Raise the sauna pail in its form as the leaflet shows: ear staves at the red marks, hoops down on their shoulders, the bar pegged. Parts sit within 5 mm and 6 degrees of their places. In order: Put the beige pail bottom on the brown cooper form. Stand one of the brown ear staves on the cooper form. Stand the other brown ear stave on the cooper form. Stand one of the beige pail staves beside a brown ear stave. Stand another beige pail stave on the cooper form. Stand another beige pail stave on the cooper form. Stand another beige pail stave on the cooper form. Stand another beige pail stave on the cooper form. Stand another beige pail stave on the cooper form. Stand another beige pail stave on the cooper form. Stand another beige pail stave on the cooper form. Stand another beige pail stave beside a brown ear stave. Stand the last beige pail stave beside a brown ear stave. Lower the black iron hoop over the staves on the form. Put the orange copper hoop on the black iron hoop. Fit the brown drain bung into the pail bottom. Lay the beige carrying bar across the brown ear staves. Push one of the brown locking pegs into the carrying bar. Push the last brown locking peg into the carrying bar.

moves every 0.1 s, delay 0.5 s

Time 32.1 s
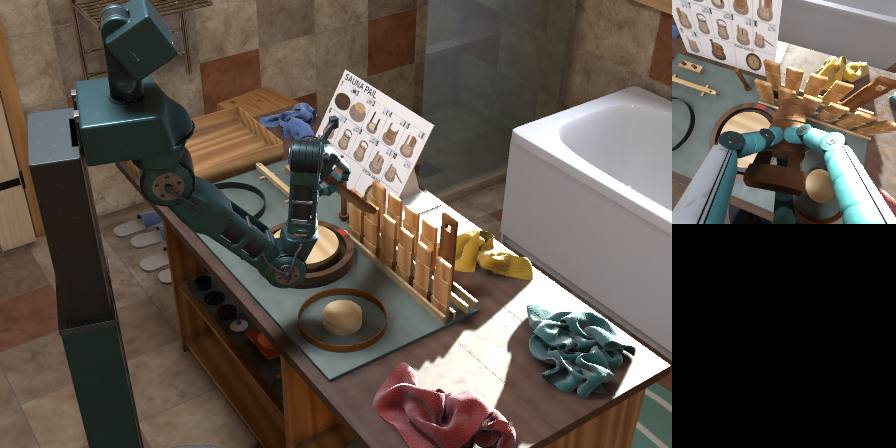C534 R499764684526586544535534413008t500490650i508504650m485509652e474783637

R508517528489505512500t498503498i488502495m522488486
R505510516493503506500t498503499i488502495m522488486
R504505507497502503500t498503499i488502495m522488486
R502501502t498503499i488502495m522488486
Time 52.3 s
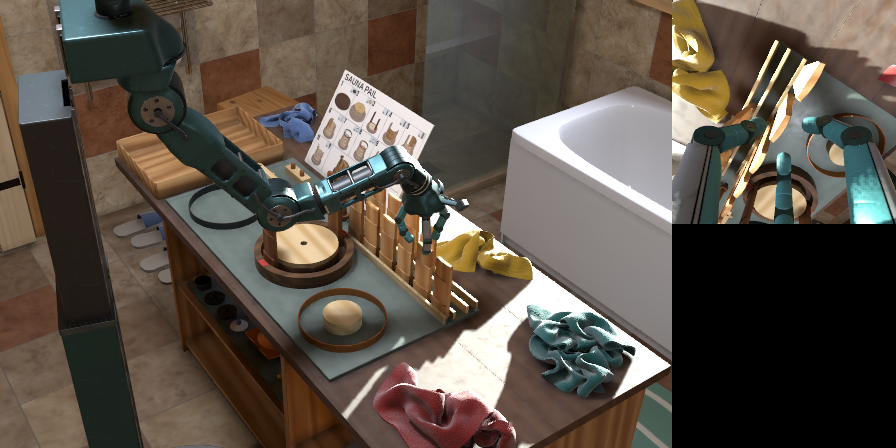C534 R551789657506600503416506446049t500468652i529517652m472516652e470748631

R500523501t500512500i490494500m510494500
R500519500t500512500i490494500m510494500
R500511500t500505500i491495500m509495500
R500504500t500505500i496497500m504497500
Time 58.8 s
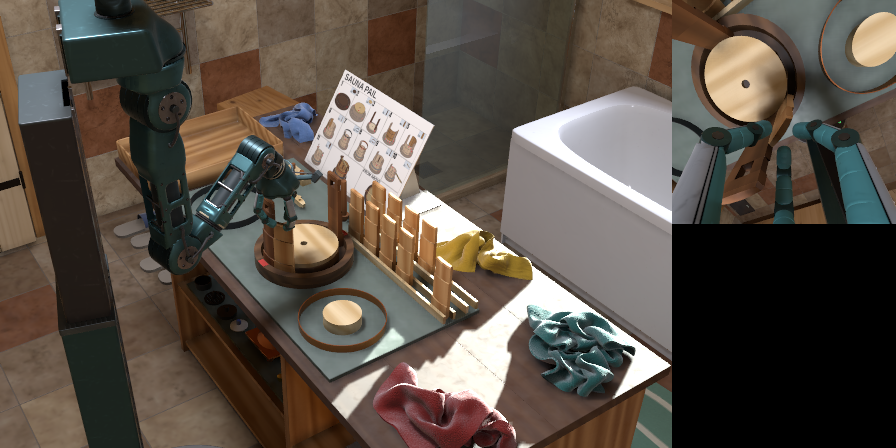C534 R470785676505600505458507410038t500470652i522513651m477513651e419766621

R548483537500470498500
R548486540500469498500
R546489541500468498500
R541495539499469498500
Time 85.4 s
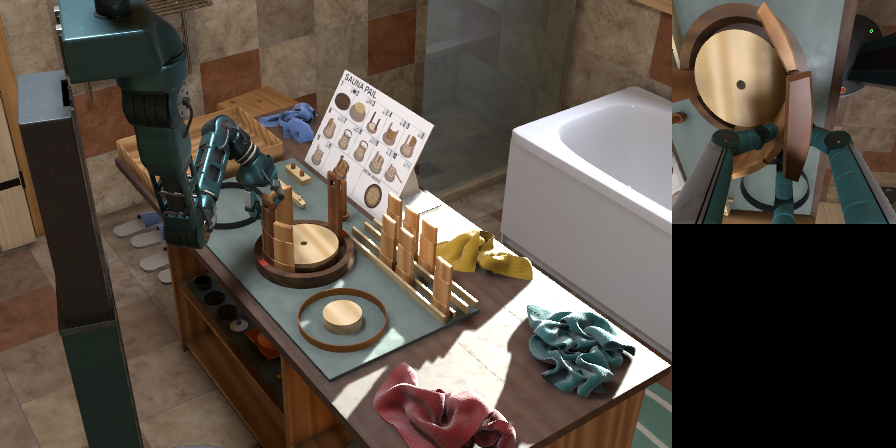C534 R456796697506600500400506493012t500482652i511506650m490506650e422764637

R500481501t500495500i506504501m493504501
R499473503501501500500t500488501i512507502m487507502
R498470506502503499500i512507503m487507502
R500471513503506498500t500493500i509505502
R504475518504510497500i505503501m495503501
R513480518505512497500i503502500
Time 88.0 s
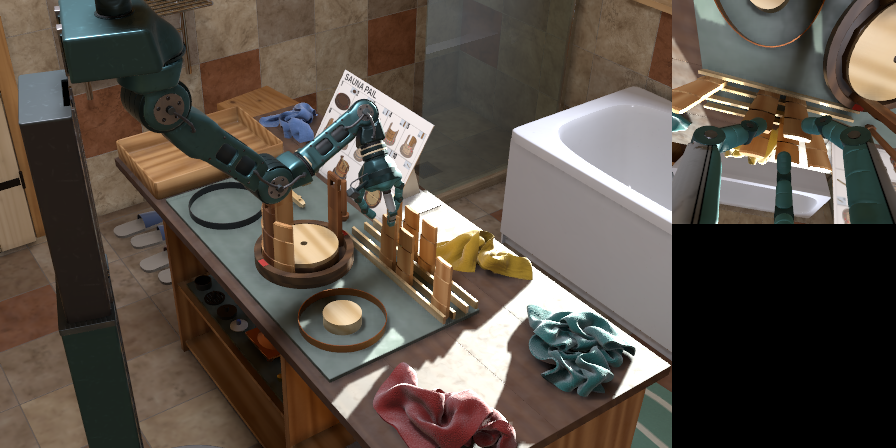C534 R535785675514599508480495598047t500468652i528516652m473516653e469741652

hold
R500500500
hold
R499502500t500502500i498499500m503498500
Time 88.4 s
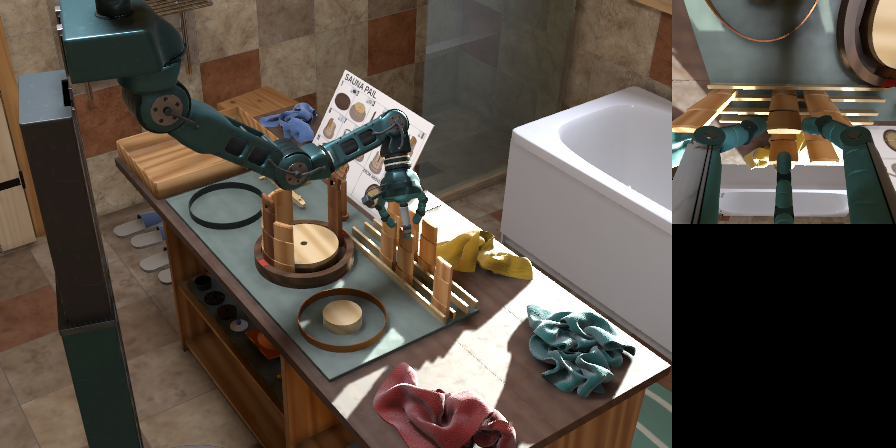C534 R541789671513599508495492600047t500468652i528516652m473516653e476735652

R499510500t500508500i493496500m508496500
R499519500t500511500i490494500m511494500
R499522500t500512500i490494500m511494500
R500520500t500511500i490494500m505497500
R500513500t500505500i496498500m505497499
Rt500503500i496498500
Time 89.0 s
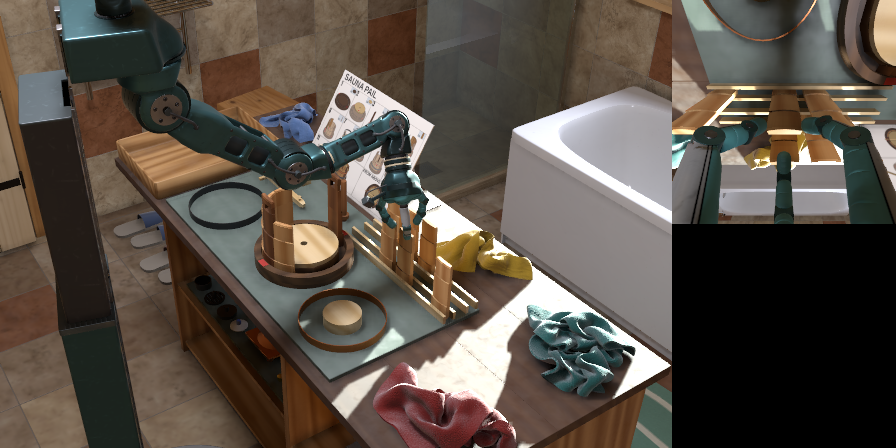C534 R541790671513599508495492600045t500469652i527516652m474515653e475735652

Rt500502498i496498497m507496497
Rt500507497i491495495m511494495
Rt500510495i488493493m515492492
Rt500508496
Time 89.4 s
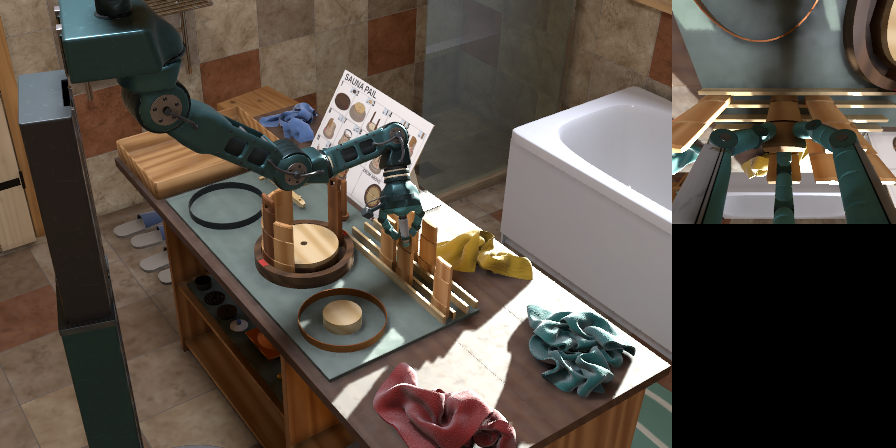C534 R541798671513599508495492600019t500484652i515509653m484509653e475736652

Ri492495495m515491491
R500498500i492496496m515491492
R500488500
R500479499499499500500
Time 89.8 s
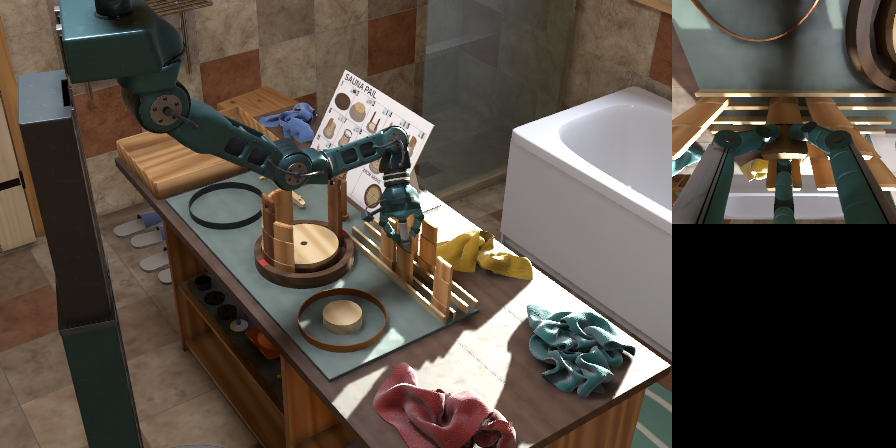C534 R541799671513599508495492600013t500486651i512507651m486508653e475736652

R498476496498494500500
R494479492497488500500
R486484491496480501500
R478488494496473502500t500504498i493497496m515491491
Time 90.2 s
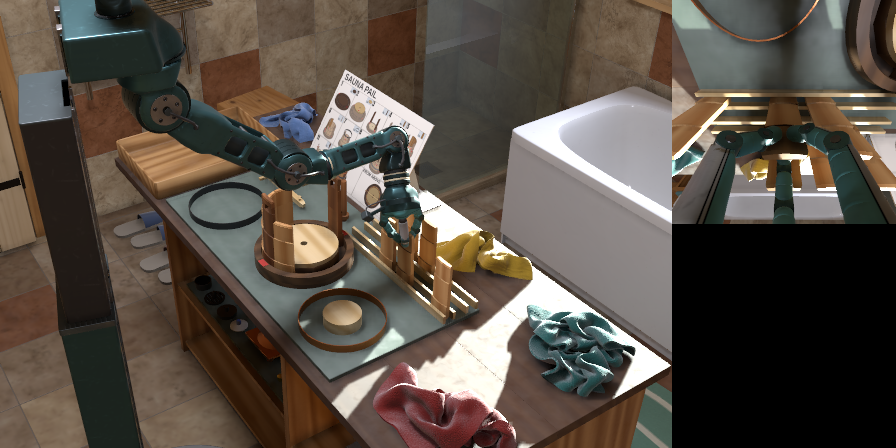C534 R541798671513599508495492600011t500488650i511506650m485508653e475736652

R469492500497467502500i493497496m515491491
R463493505499464502500i493498496m515491491
R460494508500462502500i493498496m515491491
R458494509500461502500i493498496m515490491
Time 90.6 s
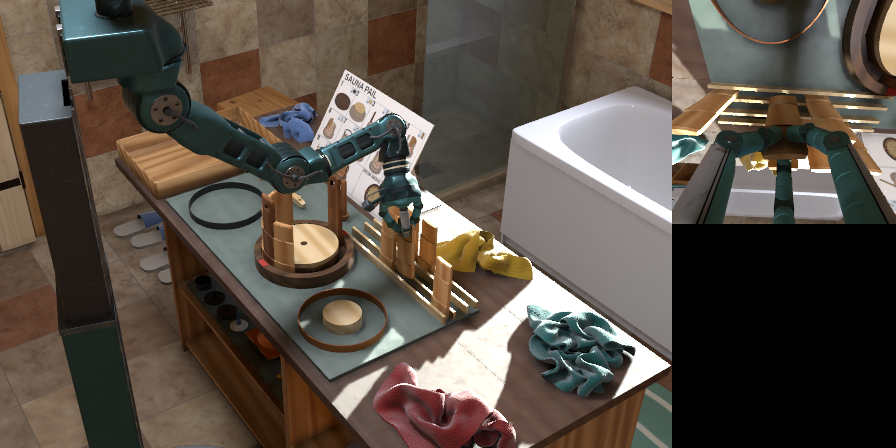C534 R540789669512599507483495598011t500488650i511506650m485509653e471741650

R457496510499461501500i493498497m515490491
R457497510500462501500i493498497m515490491
R458500510500463502500t499504498i492499497m515490491
R460502510500465501500t499504498i492499497m516490491
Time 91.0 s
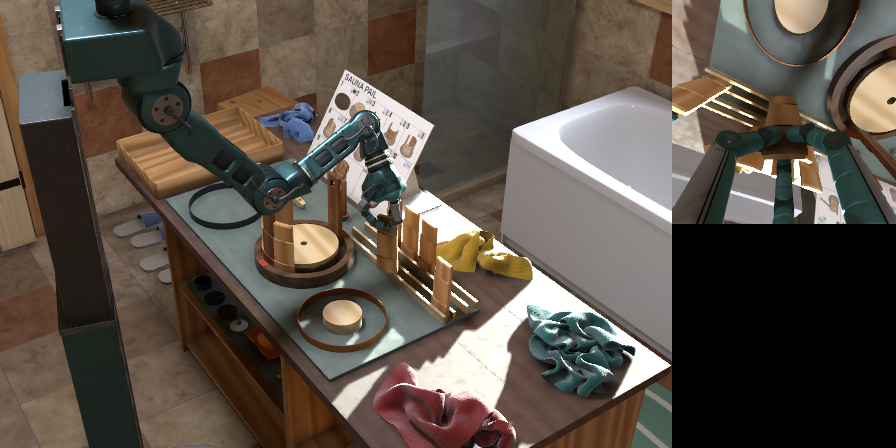C534 R526785669506599508439497579011t500488650i511506650m485508652e458752645

R468503508500472501500i492499497m516490491
R477503506501480501500t499504498i493499496m516490490
R487502503501489501500t499504498i493499496m516490490
R493501502500495500500t499504498i493499497m516490490
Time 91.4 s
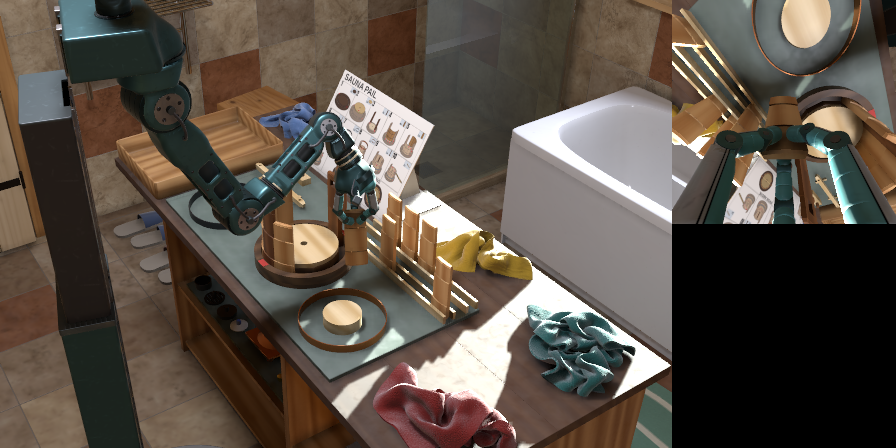C534 R508784673500600509406496534011t500488650i511506650m485508652e444760640

R498500501500498500500t499504498i493499497m516490490
Rt499504498i493500497m516490490
Rt499504498i493500497m516490490
Rt499504498i493500497m516490490
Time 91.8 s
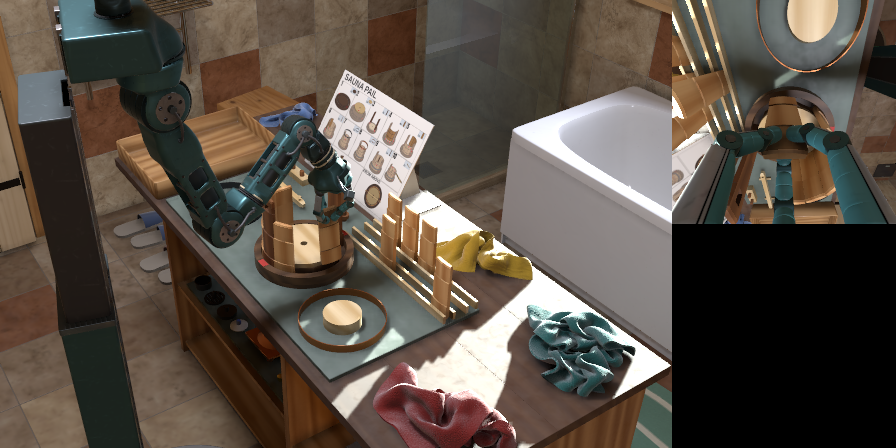C534 R495785676496600508400496498011t500488650i511506650m485508652e437762635

R500501499t499504498i493500497m516489490
R501505500500500502500t499504499i493500498m516489490
R501509500t499503499i493500498m516489490
R501509501500501502500t499504498i493500498m516489490
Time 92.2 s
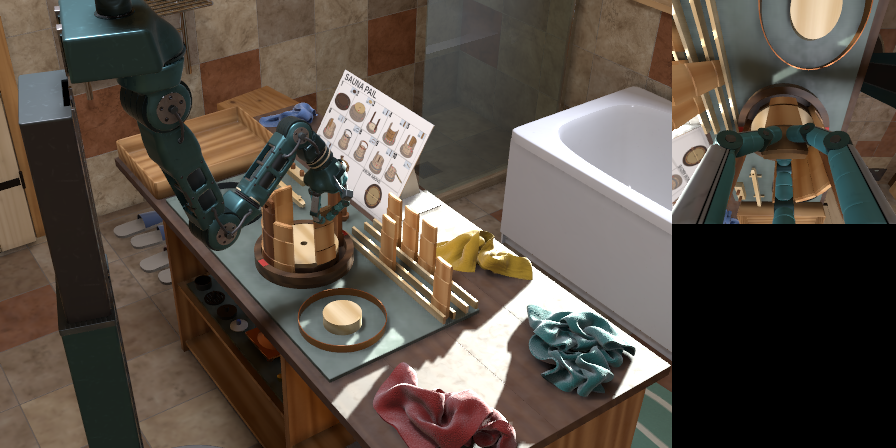C534 R494785677495600508400496495011t500488650i511506650m485508652e437763635

R499508502t499504498i493501498m516489490
R499506502500500500500t499504498i493501498m516489490
R499507501t499504498i493501497m516489489
R499508501t499504498i493501497m516489489
R499510501t499503498i494501497m516489489
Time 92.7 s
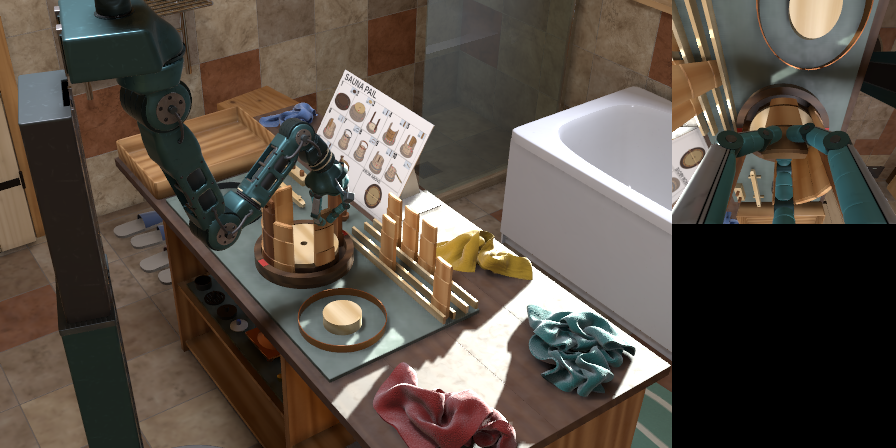C534 R494788677493599508400494495011t500488651i511506651m486508652e437763635

R500511501t499503498i494501498m517489490
R500511500t499503498i494501498m517489490
R499508500t499503499i494501498m516489490
R500505500t499503499i494502498m516489490
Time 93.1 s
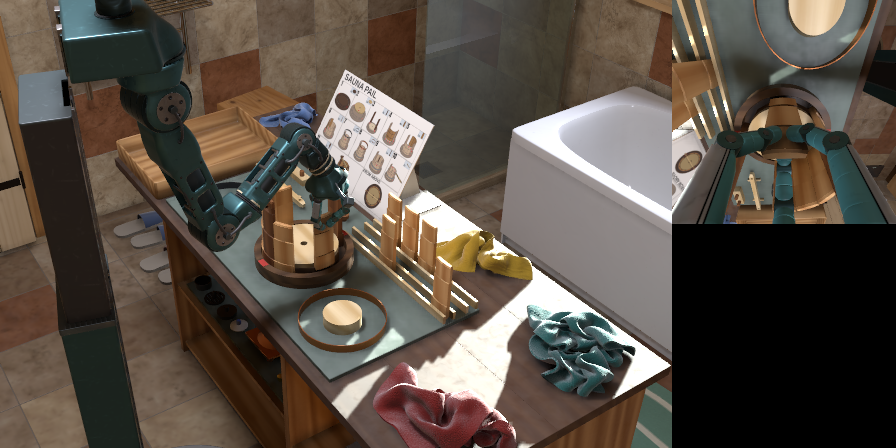C534 R494791677493599508400493496011t500488651i511506651m486508652e436763634

R500502500t499503499i494502498m516489490
R500501500t499503498i494502498m516489489
Rt499503499i494502499m516489490
Rt499503499i494502499m516489490
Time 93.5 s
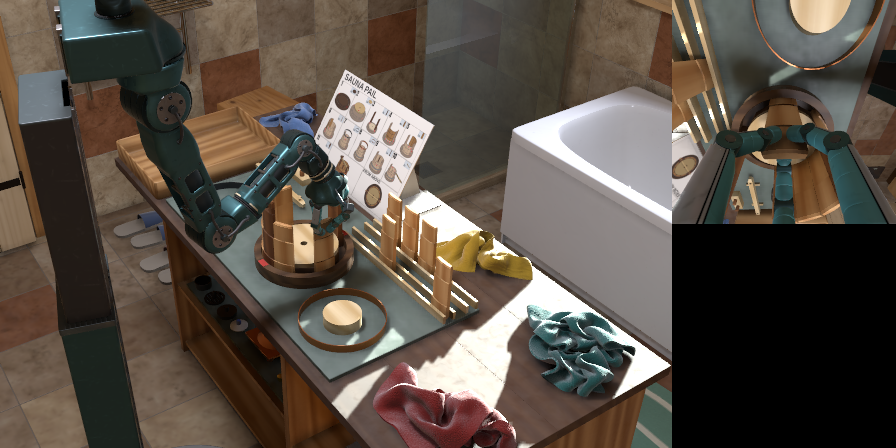C534 R494795677493599508400493495011t500488650i511506650m486508652e434763633

Rt499502499i495501499m513491493
Rt500501499i498501499m504497498
Rt500499500i501500500m499500500
Rt500499500i501501500
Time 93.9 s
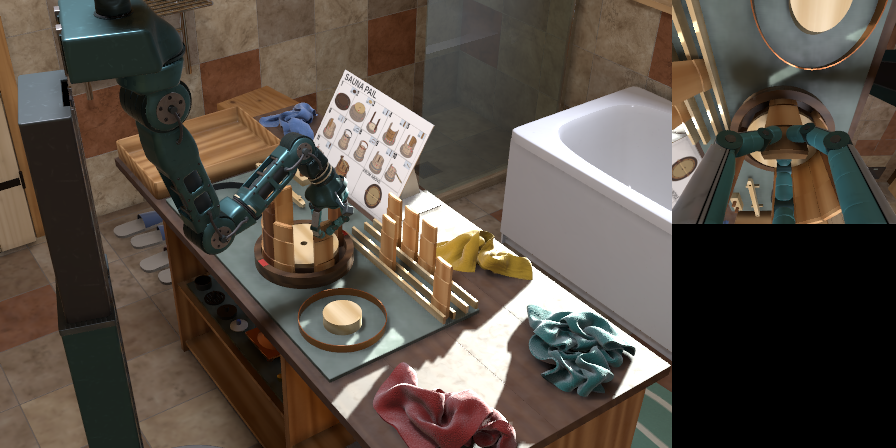C534 R494796678493599508400493495011t500488650i511506651m485508652e434763633

R500499500t500498500i502501500m499500499
R500490500t500497500i503502500m499501499
R501480500t500492500i506504500m496502499
R503474499t500486501i512507501m490506500
R506473498500502500500t500485502i513507502m490506501
R516477494499504500500
R527484489498506500500t500495501i505503501
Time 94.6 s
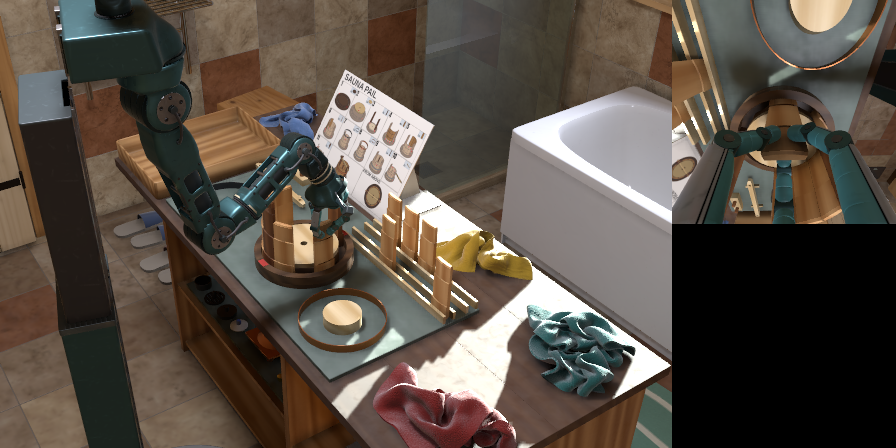C534 R494795677493599508400493496016t500486650i513507650m483510652e434763633

R540491483498509500500
R550495478497511499500
R556498474497512499500t500499500i501501500
R557500472497513499500
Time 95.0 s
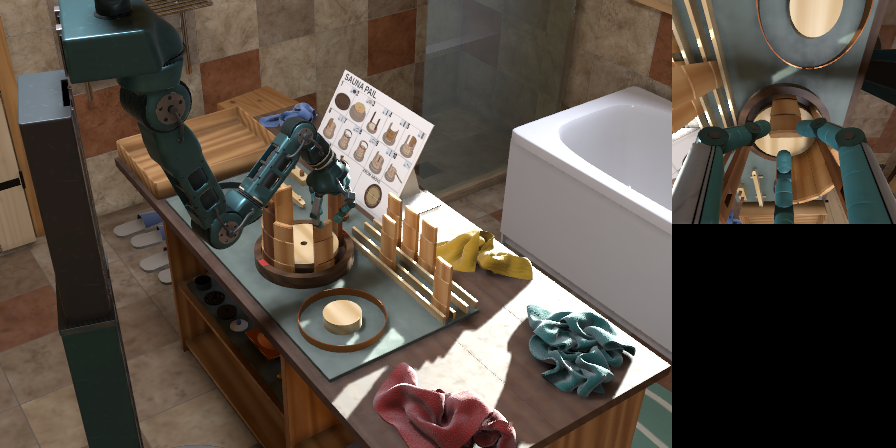C534 R497784676493599508400494498044t500470652i525515652m473515652e440761637

R556501472497513499500
R556502472497512498500
R556504471497512498500
R555505471497512498500
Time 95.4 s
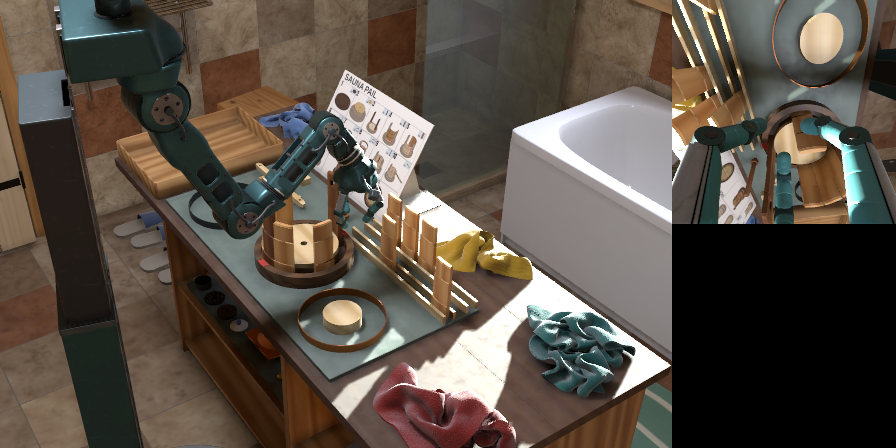C534 R517781668495600505401494513047t500468652i527516652m472516652e453756639

R551507472498511498500
R546510474499510497500
R534512479499507497500
R521512486499505497500
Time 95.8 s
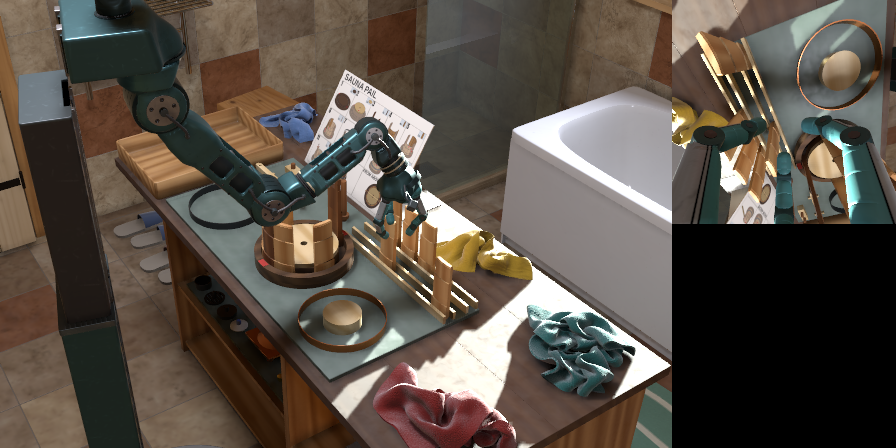C534 R541782656496600502405496531048t500468652i528516652m472516652e468747639

R510510493
R504506498
R501503500
hold
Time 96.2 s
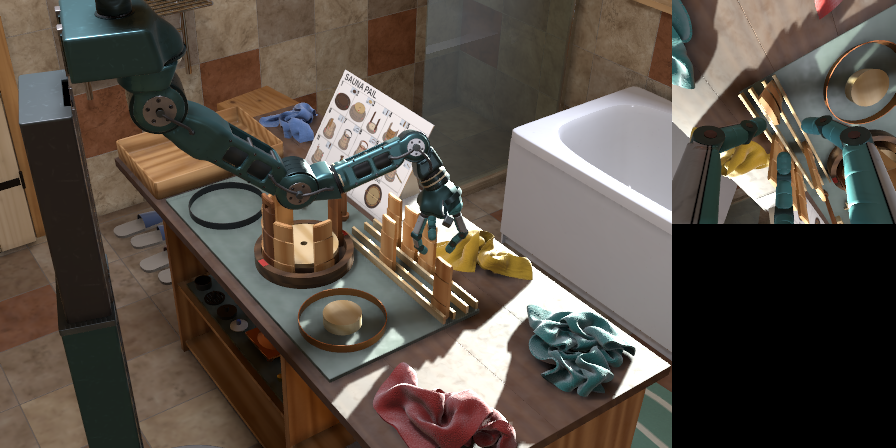C534 R560786645498600500410498544048t500468652i528516652m472516652e482735636

hold
hold
R500510500t500502500i498499500m502499500
R500519501t500508500i493496500m507496500
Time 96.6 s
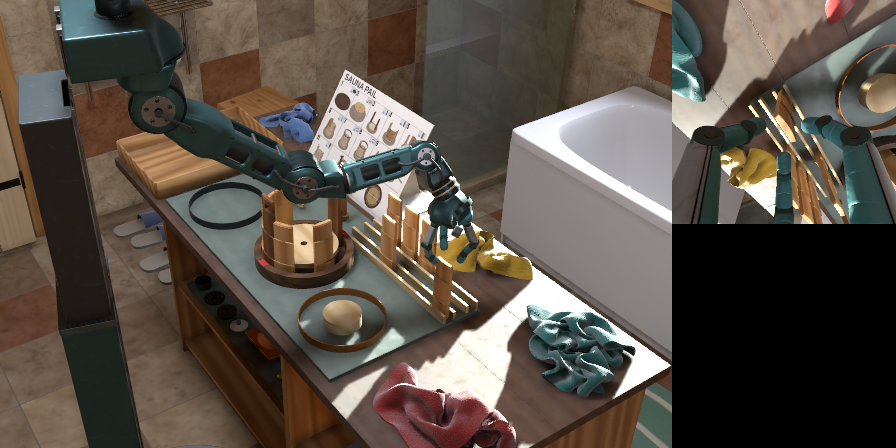C534 R563789643500600499411500546048t500468652i528516652m472516652e483734636

R500523501t500512500i490494500m510494500
R501520500501500499500t500512500i490494500m510494500
R501512500t500511500i490494500m510494500
Rt500503499i495497498m505497498
R500500500t500501500i499499500m502499500
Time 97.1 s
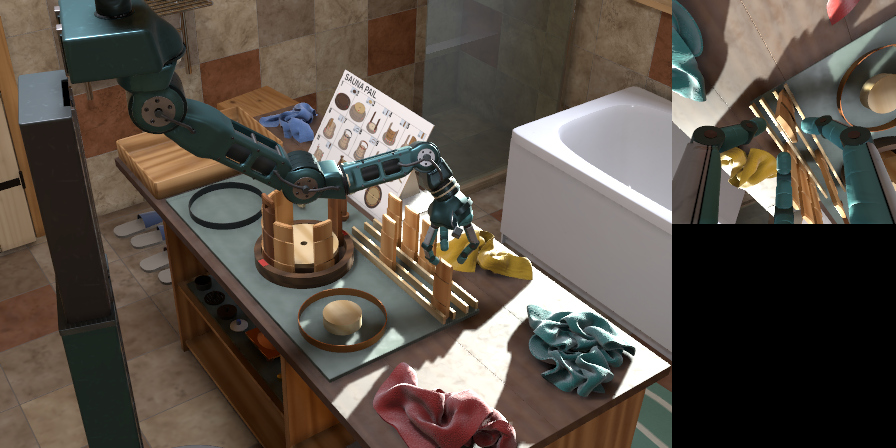C534 R563792643500600499411500546046t500469652i527516652m473516652e483734636

Rt500502499i497498499m502499499
Rt500506498i492495497m508496497
Rt500510496i487492493m513493493
Rt500510496i485491492m513492493
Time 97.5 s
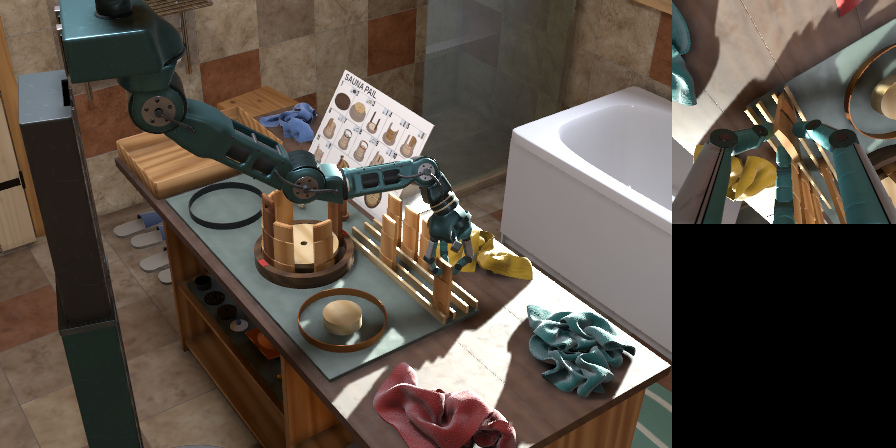C534 R563799644500600500411500546019t500483652i516509653m485509653e483734636

R500498500t500508496
R500488500
R500479500500501500500
R498476501503506500500
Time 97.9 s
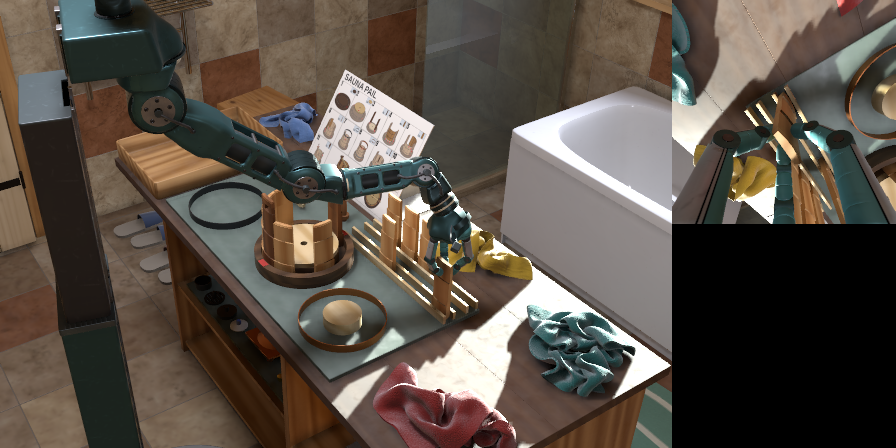C534 R563799644500600500411500546015t500485651i515509653m488507652e483734636

R496479502507513500500i485491492
R493485502511522500500
R491490504514529499500
R489494505516532499500
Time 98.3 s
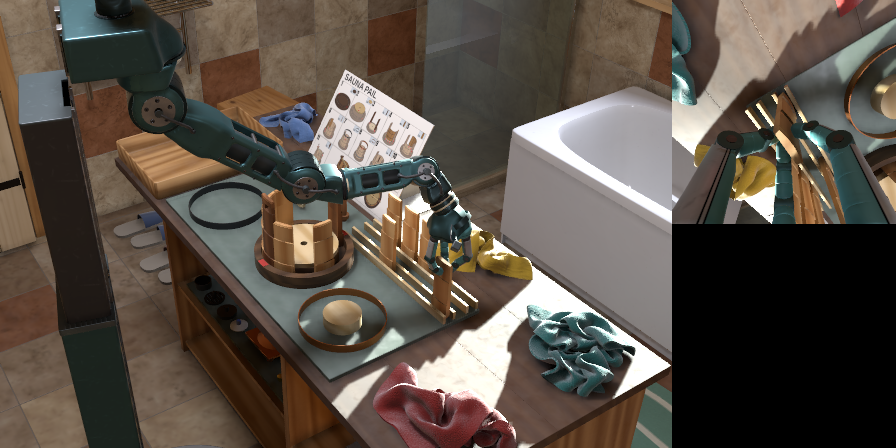C534 R563796644500600500411500546010t500489650i516509653m491505650e483734636

R488496505516534499500
R487500506516534499500
R487502507516534499500
R486503507517535499500
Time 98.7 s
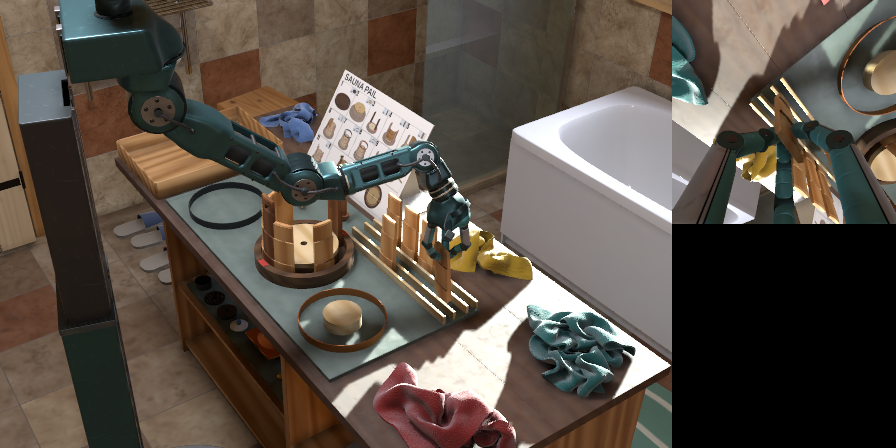C534 R561788645502599512425494565009t500490650i516509653m491505650e482736634

R485504507516535499500
R485505507516535500500
R485505509516534500500
R484506509516534500500
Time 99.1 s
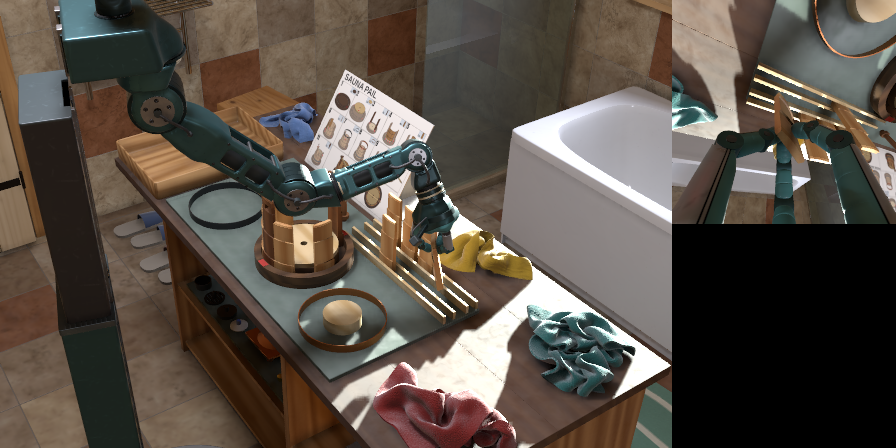C534 R556787648515594531463476590009t500490649i516509653m491505650e477742632

R483507510515535500500
R483506510515535500500
R483505511515535500500
R483504511515535501500
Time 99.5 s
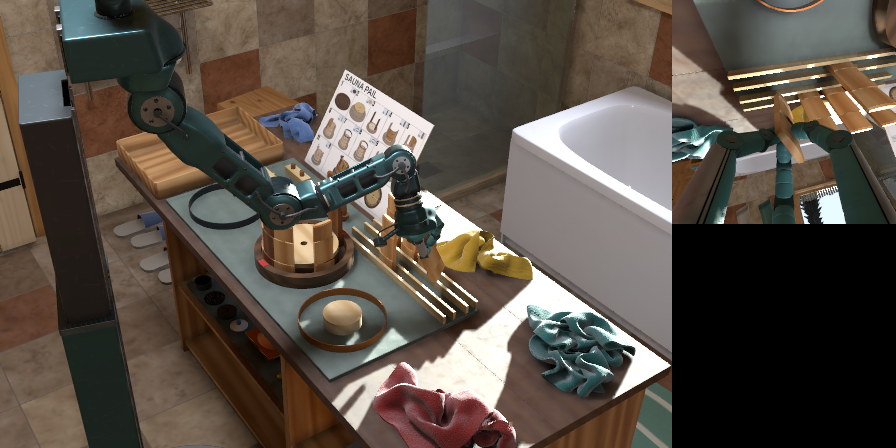C534 R550788651535585540510455589009t500490649i516509653m491505650e469749631

R482504512514534502500
R482503512514534503500
R482502513514534503500
R481500513513533505500
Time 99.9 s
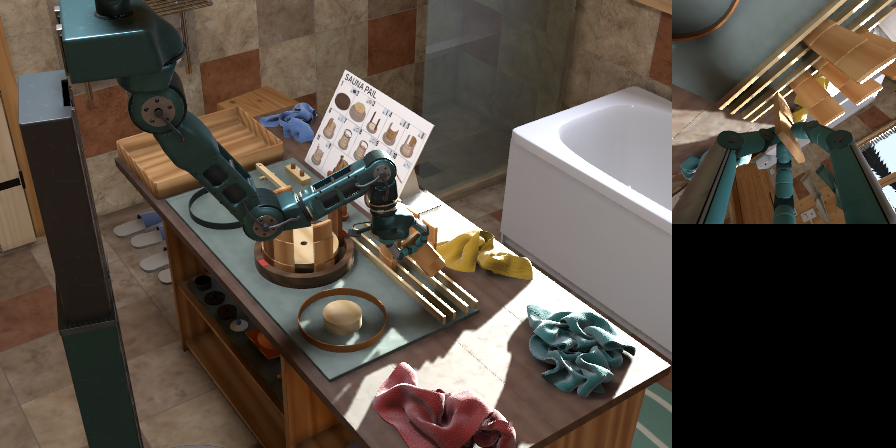C534 R544791655554577535549438561009t500490649i516509653m492505650e459755630

R481498514512533506500
R481496514512533508500
R480496515512533509500
R479494516512532510500
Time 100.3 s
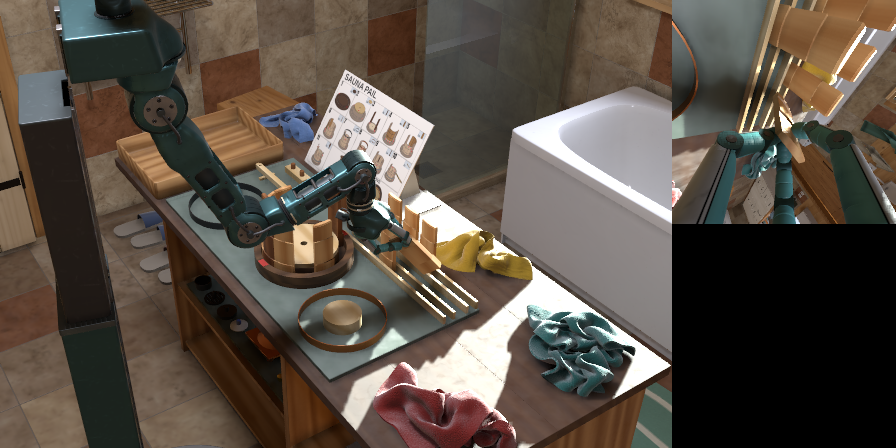C534 R536792660566573519571432517009t500490649i516509653m492505650e451759631

R479493517511532512500
R479492518512533513500
R478492519512533514500
R478492521513533515500
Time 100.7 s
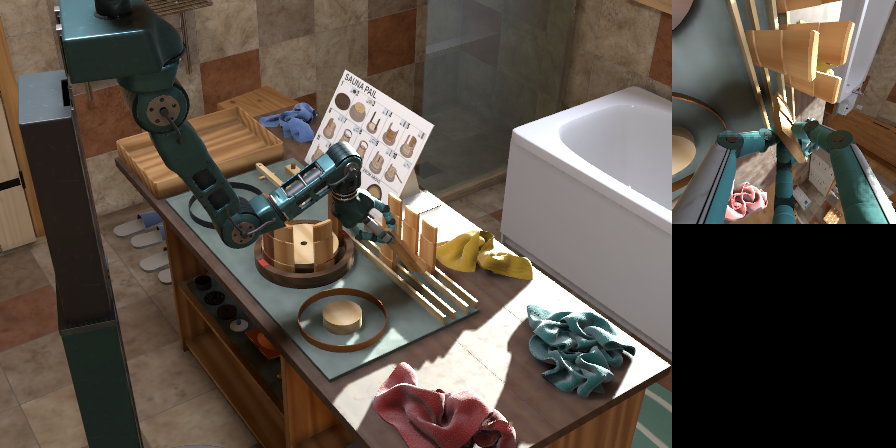C534 R528791665563578501574440470009t500490649i516509653m492505650e448759634

R479492522513532516500
R480494522513531516500
R481495521512529515500
R484496517510524512500
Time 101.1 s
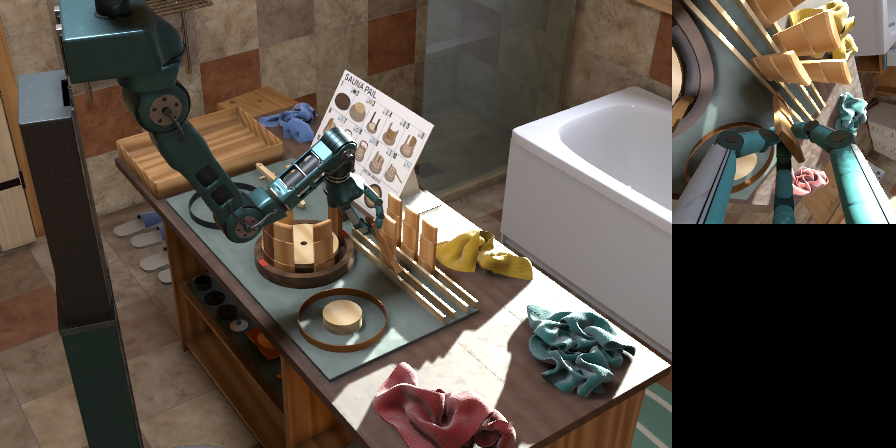C534 R518789672546588488558461429009t500490649i516509653m492505650e450758638

R488497512508517509500
R492499507505510506500
R496500503502505503500
R499500501
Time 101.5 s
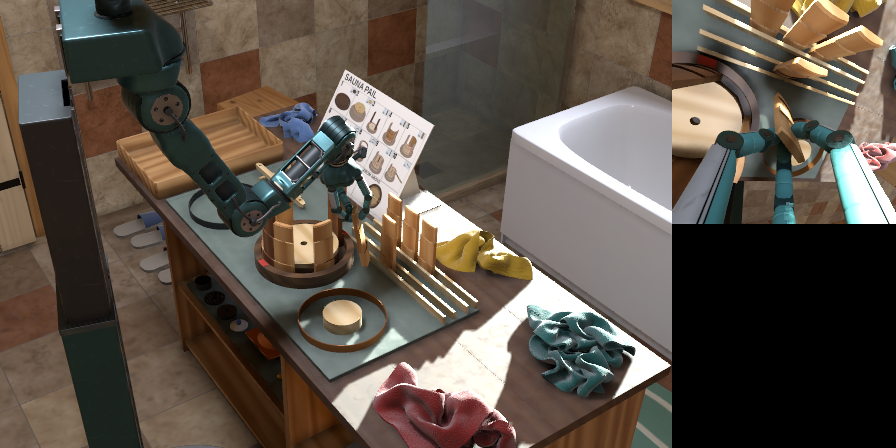C534 R509786681519598490525486404009t500490649i516509653m492505650e452757640

hold
hold
hold
hold
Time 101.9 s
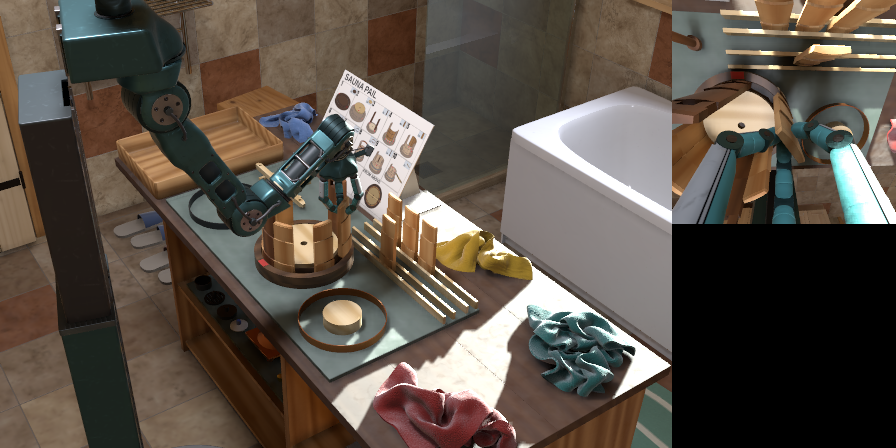C534 R504785686505600497505497400009t500490649i516509653m492505650e451757640

R500499499
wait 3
R496503503498501499500
R492506506496501498500
R491508506496501499500
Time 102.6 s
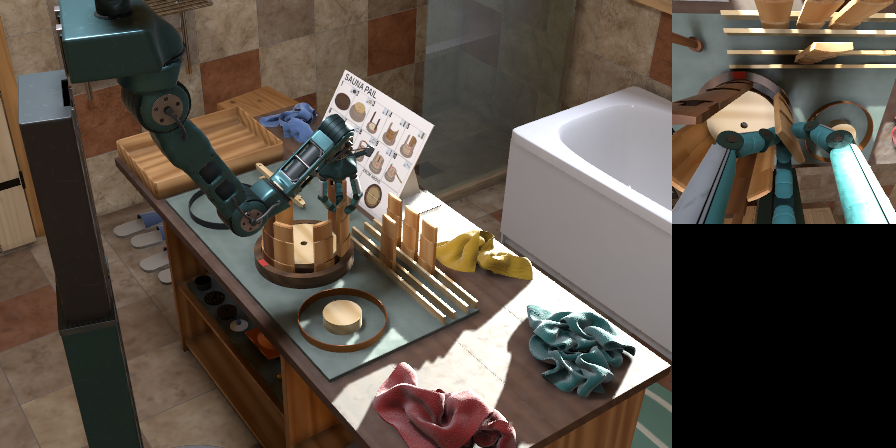C534 R504785686505600497504497400009t500490649i516509653m492505650e451757640

R493509504
R496509502500500500500
R498508501
R499508501
R499509500
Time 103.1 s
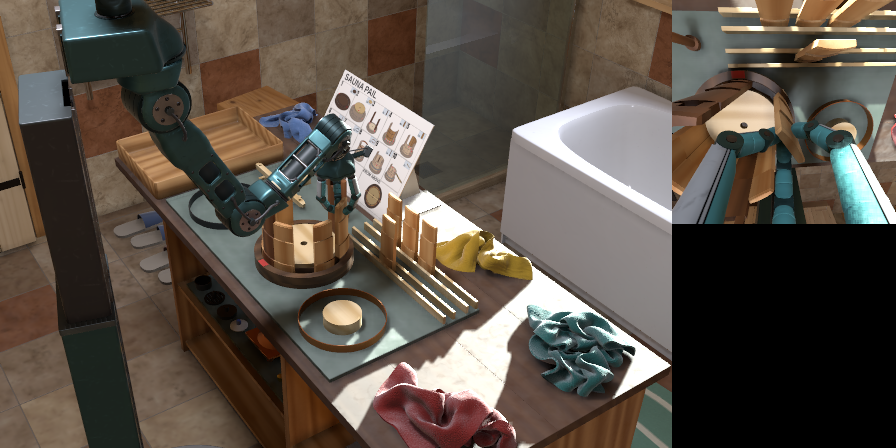C534 R502787688507600493503493400009t500490649i516509653m492505650e449757641

R499511500
R499512501
R499510501
R500507500
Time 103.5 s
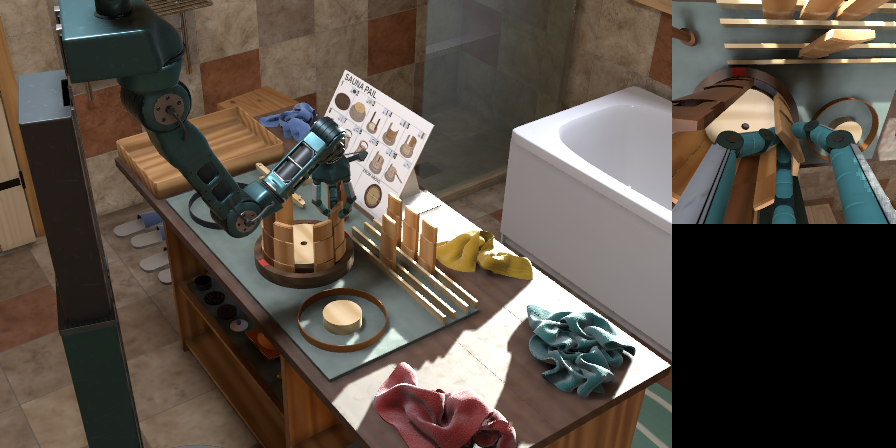C534 R500790689506600493503493400009t500490649i516509653m492505650e447758640

hold
hold
hold
R500501500
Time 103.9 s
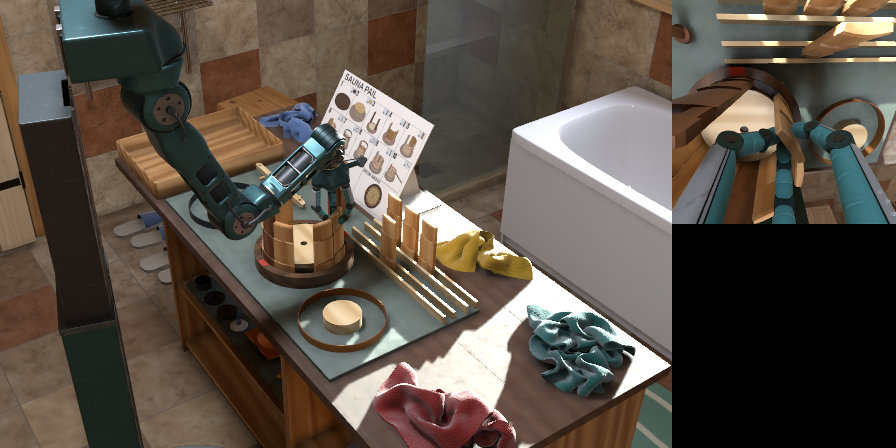C534 R500795689506600493503493400009t500490649i516509653m492505650e446759639

Ri485491492m507496496
Rt500498500i491495494m501499498
Rt500486502i503502498m489506501
Rt500479503i511506500m481511503
